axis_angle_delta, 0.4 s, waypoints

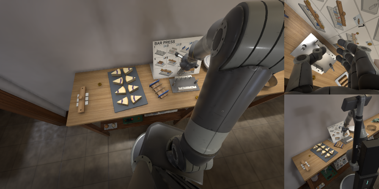R 632 75 136, 40 6 -92, 88 -32 36, 32, tips 0 -29 176, 30 26 178, 0 26 179, -30 27 178. Base. Camera 1 179 755, 44 16 -88, 34 -94 0

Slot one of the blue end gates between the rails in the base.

position: -0.3 1.0 -0.1; rotation: 0.46 -0.34 -0.82 10.1; gripper: 3.2; thumb: 0.0 0.0 0.0; index: 0.0 0.1 0.0; middle: 0.0 0.0 0.0; ring: 0.0 0.0 0.0
base: 0.0 0.0 0.0
